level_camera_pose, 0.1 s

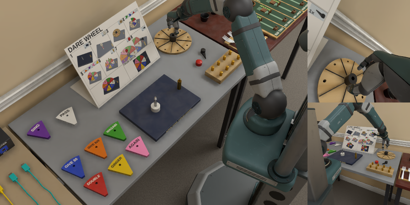R 87 1135 1351, -1 100 -1, -43 1 90, 33, tips 15 14 124, 15 80 126, 6 43 74. Base. Camera 1224, 0 78 62, 100 1 0
R522784588499600499457501590033t500500500i500500500m500500500 B500500500

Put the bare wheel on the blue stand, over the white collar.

R523784592500600500457500590033
